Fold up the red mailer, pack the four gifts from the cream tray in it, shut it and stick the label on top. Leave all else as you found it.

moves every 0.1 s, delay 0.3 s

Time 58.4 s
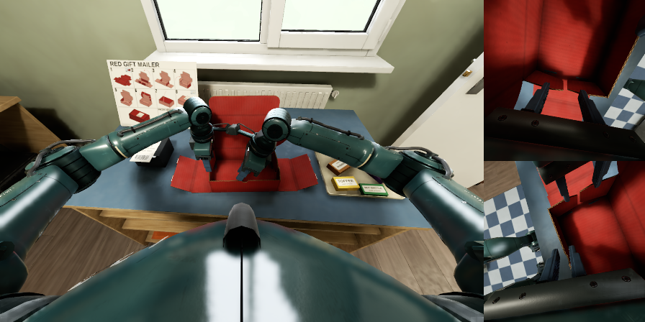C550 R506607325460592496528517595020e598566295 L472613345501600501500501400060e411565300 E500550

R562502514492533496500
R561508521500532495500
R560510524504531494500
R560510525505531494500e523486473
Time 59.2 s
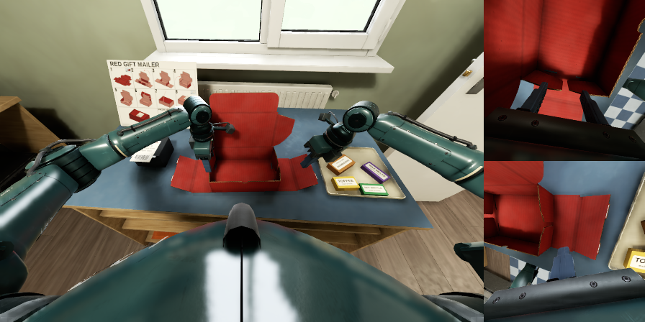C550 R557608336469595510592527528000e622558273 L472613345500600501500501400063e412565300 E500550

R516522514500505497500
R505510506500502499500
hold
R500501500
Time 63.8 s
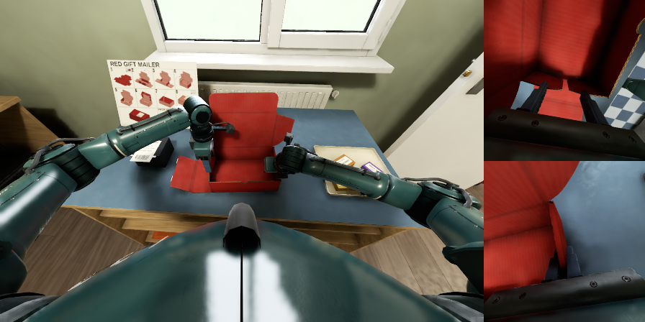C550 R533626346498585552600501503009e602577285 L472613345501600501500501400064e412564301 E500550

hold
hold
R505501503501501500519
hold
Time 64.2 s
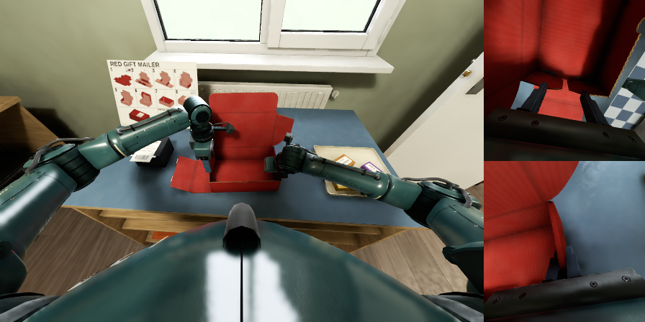C550 R533626346498585552600500503009e602577285 L472613345501600501500501400064e411564301 E500550

hold
hold
R504500503501502500500
hold
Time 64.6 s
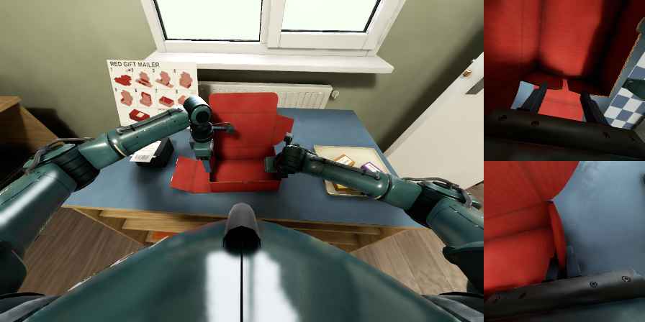C550 R533626346498585552600500503009e602577285 L472613345501600501500501400064e412564301 E500550

hold
R501501501
R502500502502500496500
R505499504505500488500
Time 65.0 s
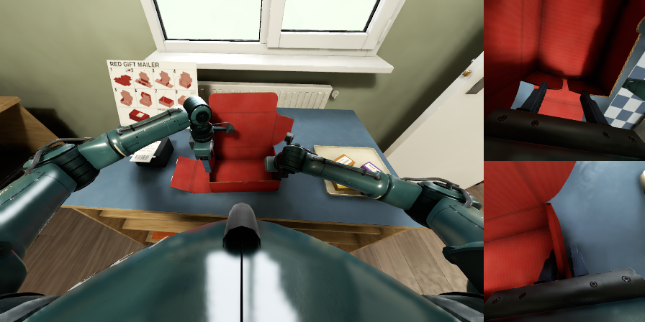C550 R534626347499585553600500502028e602577285 L472613345500600501500501400064e411564301 E500550

R506499504505500487500
R507500504
R507504503
R506508502
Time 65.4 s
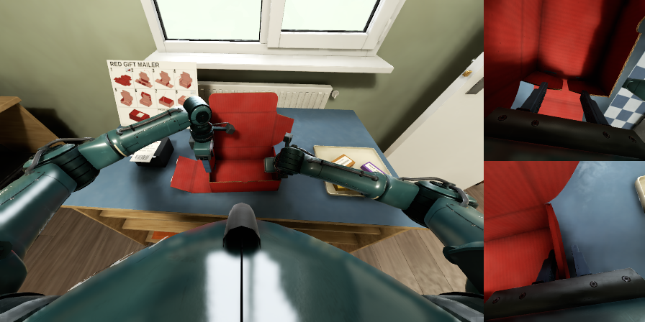C550 R535626347505583556600492502029e600577286 L472613345500600501500501400064e411564301 E500550

R504513501
R504516501
R504515501
R504514501
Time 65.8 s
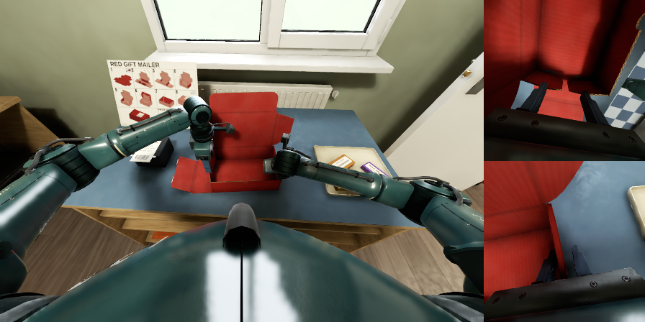C550 R536627348509581558599488502029e599578286 L472613345501600501500501400064e411564301 E500550

hold
R504511501501500499500
hold
hold
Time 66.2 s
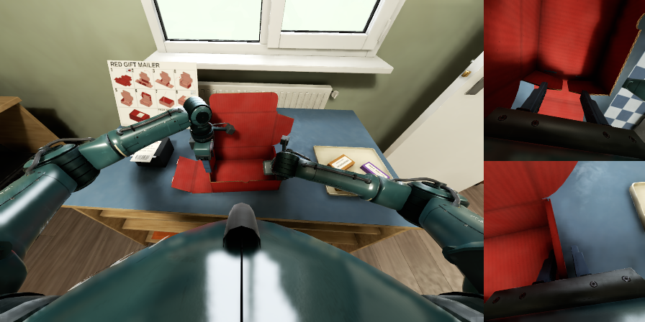C550 R536628348509582557599487502028e599578287 L472613345501600501500501400064e412564301 E500550

R502511501 L499499499
R501512501 L497490499498497500460
L489487500495485496460
R501511501 L478491499491473493460
L471497498492467492460
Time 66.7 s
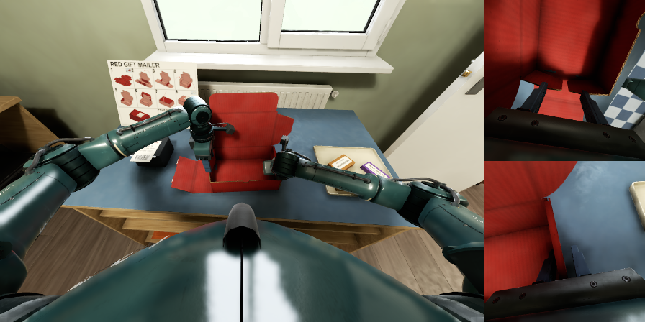C550 R536628348510582556599487502028e599578287 L472613345500600500500500400065e411564301 E500550

L470499499495466493460
L468502499499465495466
L467504499501464496500
L467505500502464496500
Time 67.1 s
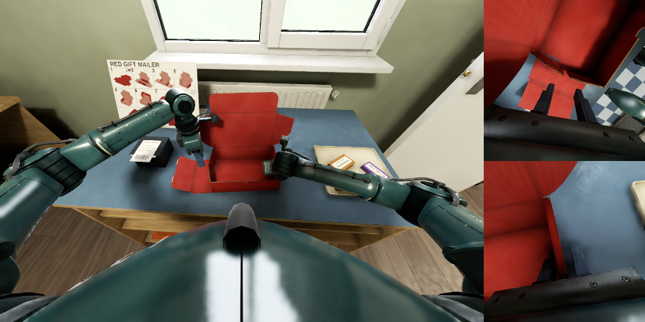C550 R536628348510582556599487502028e599578287 L464609344510599492533489406034e404564297 E500550

L467505500502464496500
L467508500501464497500e475495472
L467512502502464497500
R501509501 L469519504503465497500
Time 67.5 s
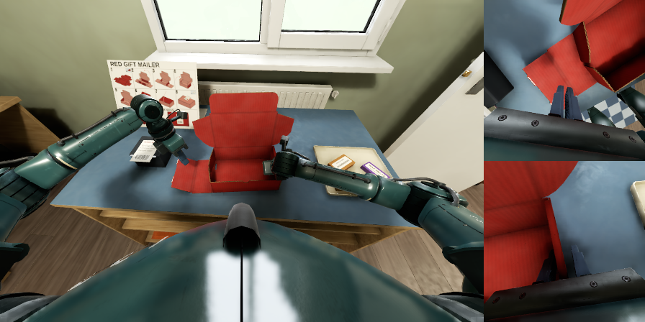C550 R536628348509582556599487502028e599578287 L449609343520598502576485437001e391566285 E500550

R501506501 L473524504502469498500
L484517503501480499500
L493508502501491500500
hold
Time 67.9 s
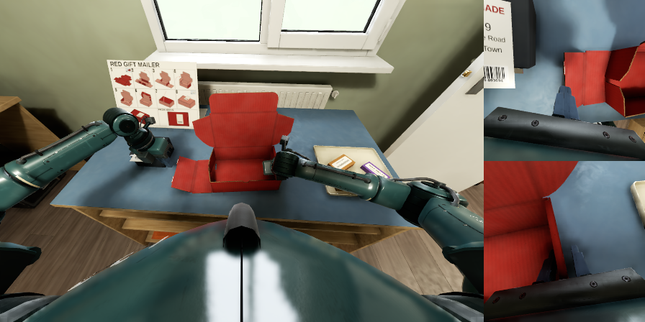C550 R536628348509582556599487502028e599578287 L435615344521596517597482485000e382564272 E500550

R501507501
hold
hold
hold
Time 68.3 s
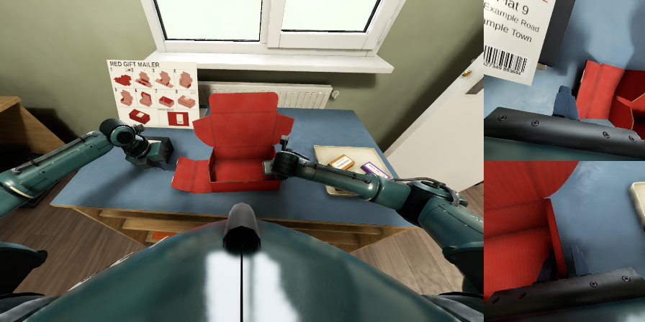C550 R536628348510582557599487502028e599578286 L430619344518596522598481503000e380565269 E500550

hold
L500501501
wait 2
L505514502
L510524502500499501500
L519520502
L525507502501500498500
L524495501504499492500
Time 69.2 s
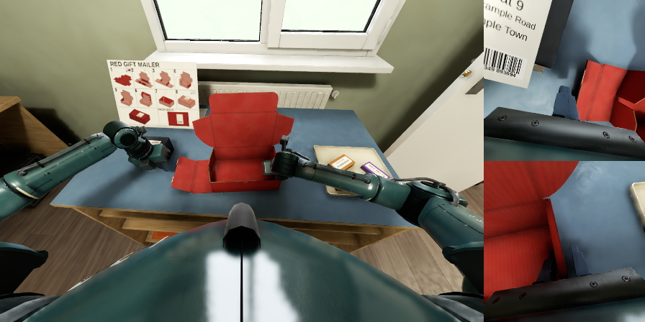C550 R536628348510582557599487502028e599578287 L432623345518596521598481503000e381566270 E500550

L521486500508498485500
L519477500511497482500
L517469501512496482520
L520467501511495484500
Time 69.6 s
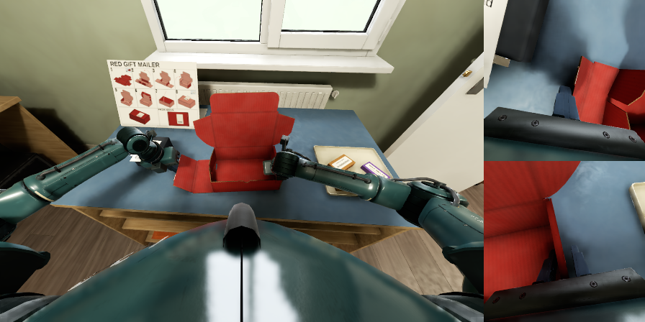C550 R536628348510582557599487502028e599578286 L442623345527592528595470504000e383570269 E500550

L524470501509495486538
L527477502507496488500
L527485502505497491540
L528494501502499493500
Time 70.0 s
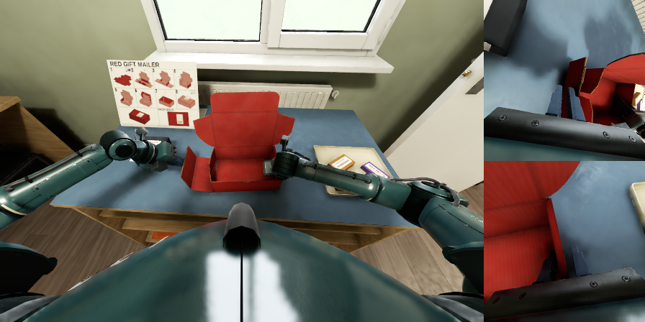C550 R536628348510582557599487502028e599578286 L449611345544579543587450503015e379568263 E500550

L529500501501500494531
L533505502500500495500e515515512
L536508502500500497517
L535510502
